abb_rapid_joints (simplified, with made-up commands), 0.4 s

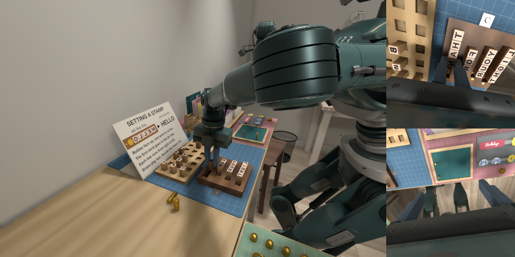R joints 95 39 -76 126 103 -101 88, 331 -118 232, 0 0 -100, 0 -100 0, 110. L joints 94 51 -114 109 -94 70 -36, 423 226 45, 0 0 -100, -100 10 0, 15. Torso joints 378. Base. Camera 281 717 387, 35 -84 -40, -92 -38 -1
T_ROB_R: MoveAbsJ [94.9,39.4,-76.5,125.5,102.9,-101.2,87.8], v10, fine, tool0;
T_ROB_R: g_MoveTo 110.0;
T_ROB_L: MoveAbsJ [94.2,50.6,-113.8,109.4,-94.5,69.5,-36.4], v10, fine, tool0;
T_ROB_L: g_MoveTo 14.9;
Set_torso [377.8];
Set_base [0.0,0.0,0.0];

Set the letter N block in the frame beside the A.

T_ROB_L: MoveAbsJ [93.6,50.4,-114.0,109.1,-95.1,68.9,-36.3], v20, fine, tool0;
T_ROB_L: g_MoveTo 0.0;
Set_base [-0.1,0.0,0.0];
